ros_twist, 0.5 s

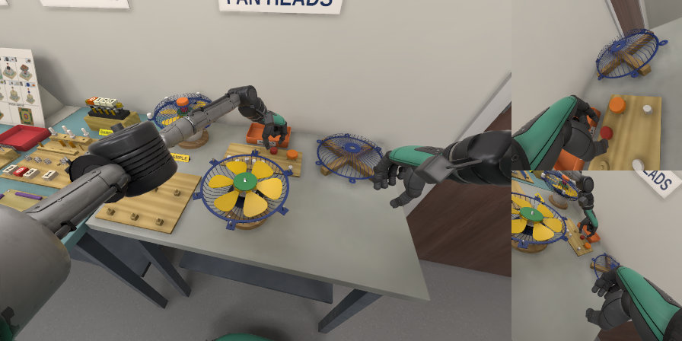R 427 -174 172, 0 0 -100, 90 43 0, 30, tips 15 24 125, 21 69 126, 4 70 126, -12 70 122, -27 72 109. L 688 93 49, 0 0 -100, -71 70 0, 21, tips 15 -22 124, 15 -72 125, 6 -43 74, -10 -41 66, -21 -39 60. Base. Head 13 42. Camera 110 19 512, 68 17 -72, 22 -97 -1

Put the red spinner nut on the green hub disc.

right_twist: {linear: {x: 0.000, y: 0.000, z: 0.000}, angular: {x: 0.00, y: 0.00, z: 0.00}}
right_gripper: {position: 0.030}
right_thumb: {thumb_x: 0.000, thumb_y: 0.000, thumb_z: 0.000}
right_index: {index_x: 0.000, index_y: 0.000, index_z: 0.000}
right_middle: {middle_x: 0.000, middle_y: 0.000, middle_z: 0.000}
right_ring: {ring_x: 0.000, ring_y: 0.000, ring_z: 0.000}
right_little: {little_x: 0.000, little_y: 0.000, little_z: 0.000}
left_twist: {linear: {x: -0.001, y: 0.000, z: -0.043}, angular: {x: 0.00, y: 0.00, z: 0.00}}
left_gripper: {position: 0.021}
left_thumb: {thumb_x: 0.000, thumb_y: 0.000, thumb_z: 0.000}
left_index: {index_x: 0.000, index_y: 0.000, index_z: 0.000}
left_middle: {middle_x: 0.000, middle_y: 0.000, middle_z: 0.000}
left_ring: {ring_x: 0.000, ring_y: 0.000, ring_z: 0.000}
left_little: {little_x: 0.000, little_y: 0.000, little_z: 0.000}
cmd_vel: {linear: {x: 0.000, y: 0.000}, angular: {z: 0.000}}
head: {pan: 0.00, tilt: 0.00}
